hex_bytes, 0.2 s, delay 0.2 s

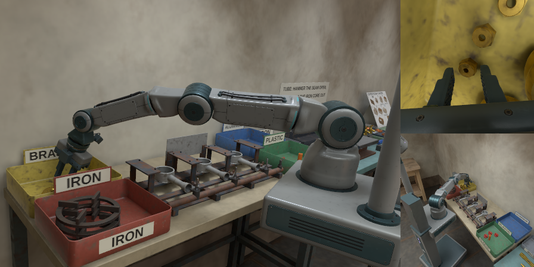R -408 471 1037, -38 92 8, 84 39 -37, 35. Base. Camera 470, 2 26 97, 100 -9 0

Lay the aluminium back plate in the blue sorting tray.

8127F970C800800800AEA800800800
